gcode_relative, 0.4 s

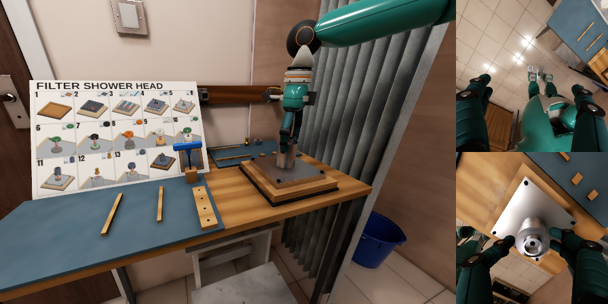R 299 -500 108, 1 1 -100, 13 -99 -1, 55, tips 0 -37 146, 12 35 147, -12 35 146. L 342 184 389, 0 -7 -100, 4 -100 7, 126, tips 0 75 145, 12 -74 147, -12 -74 147. Base. Head -52 22. Camera 165 -73 251, 58 -73 -37, -78 -62 0

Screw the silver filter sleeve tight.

T1 G91 G1 X-0.6 Y-0.7 Z0.4 A-0.9 B-0.2 C48.0 S55.0
